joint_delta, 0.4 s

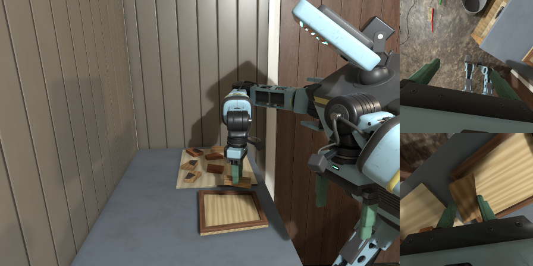R joints 122 62 -103 130 -93 83 -75, 389 -265 81, 0 -1 -100, 61 79 0, 46. L joints 103 49 -55 130 99 -114 81, 374 217 205, 0 0 -100, 0 -100 0, 110. Torso joints 408. Base. Camera 784 650 545, -26 -92 -28, -96 29 -4

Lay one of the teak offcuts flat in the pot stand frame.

R474450489481471472417490 L501501501500502500500500 T499 B500500500
